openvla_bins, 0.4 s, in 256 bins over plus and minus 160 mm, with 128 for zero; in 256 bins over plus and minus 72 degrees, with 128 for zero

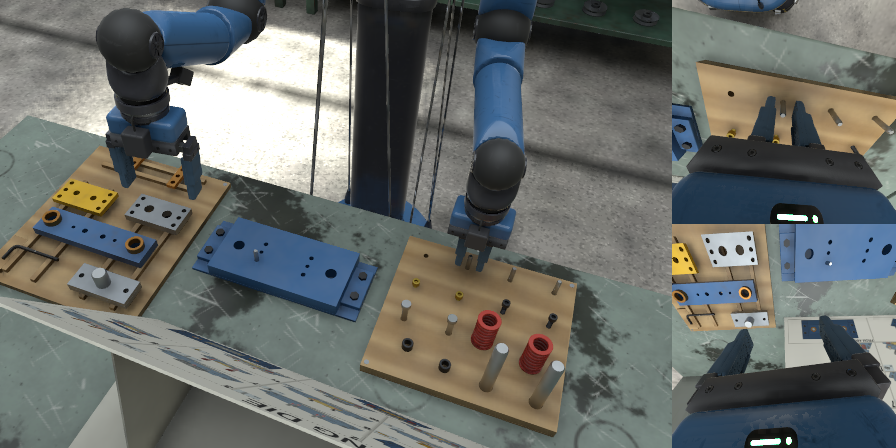R -258 -62 882, -3 72 69, 98 18 -13, 94. L 233 60 1032, -1 65 76, 94 27 -22, 25. Base. Camera 842, 1 -66 -75

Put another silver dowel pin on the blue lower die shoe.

128 128 128 128 128 128 255 128 128 129 128 128 128 1 128 128 128
